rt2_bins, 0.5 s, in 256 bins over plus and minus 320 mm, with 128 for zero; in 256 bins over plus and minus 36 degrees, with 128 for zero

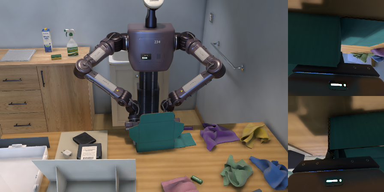R 510 -106 30, 64 8 -77, -12 99 0, 14. L 497 102 37, 80 8 -60, -10 100 0, 2. Base. Camera 1869 -145 1067, -88 5 -48, 5 100 1

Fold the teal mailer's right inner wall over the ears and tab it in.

0 128 128 127 128 127 127 238 128 128 128 128 128 128 247 128 128 128
